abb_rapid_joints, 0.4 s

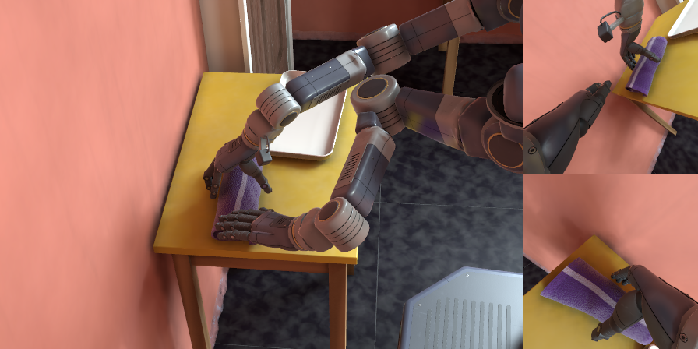R joints -8 61 -60 52 27 -71 46, 605 79 787, -11 -2 -99, 98 14 -11, 96, tips 15 -12 123, 21 106 124, 4 106 125, -13 107 122, -28 105 102. L joints -29 70 99 108 -18 -97 -108, 494 296 853, 26 2 -97, -87 44 -22, 30, tips 55 -103 75, 27 -143 97, 4 -154 102, -17 -145 97, -40 -123 85. Torso joints 512. Base. Camera 224 1228 2008, 20 -69 -70, -97 -21 -7
T_ROB_R: MoveAbsJ [-8.1,61.1,-59.6,52.0,27.1,-70.7,46.1], vmax, fine, tool0;
T_ROB_R: g_MoveTo 96.0;
T_ROB_R: Set_thumb [15.4,-12.0,122.9];
T_ROB_R: Set_index [21.4,105.7,124.2];
T_ROB_R: Set_middle [3.7,105.8,125.0];
T_ROB_R: Set_ring [-12.6,106.6,121.7];
T_ROB_R: Set_little [-28.2,104.6,102.1];
T_ROB_L: MoveAbsJ [-28.8,69.9,98.7,108.1,-18.3,-96.9,-107.7], vmax, fine, tool0;
T_ROB_L: g_MoveTo 29.9;
T_ROB_L: Set_thumb [55.0,-103.4,74.7];
T_ROB_L: Set_index [27.0,-143.0,97.3];
T_ROB_L: Set_middle [4.3,-153.7,101.9];
T_ROB_L: Set_ring [-17.2,-145.1,97.5];
T_ROB_L: Set_little [-40.0,-122.7,85.0];
Set_torso [511.8];
Set_base [0.0,0.0,0.0];

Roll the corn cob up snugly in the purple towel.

T_ROB_R: MoveAbsJ [-9.1,60.3,-59.6,48.9,26.5,-67.7,46.1], vmax, fine, tool0;
T_ROB_R: Set_thumb [15.4,-11.9,122.9];
T_ROB_R: Set_index [21.3,105.4,124.2];
T_ROB_R: Set_middle [3.8,105.8,125.0];
T_ROB_R: Set_ring [-12.5,106.8,121.6];
T_ROB_R: Set_little [-27.9,104.5,102.5];
T_ROB_L: Set_thumb [55.1,-103.5,74.6];
T_ROB_L: Set_index [26.9,-143.0,97.3];
T_ROB_L: Set_middle [4.8,-153.2,102.0];
T_ROB_L: Set_ring [-17.1,-144.2,97.8];
T_ROB_L: Set_little [-40.1,-122.8,84.7];
Set_base [-0.1,0.0,0.0];
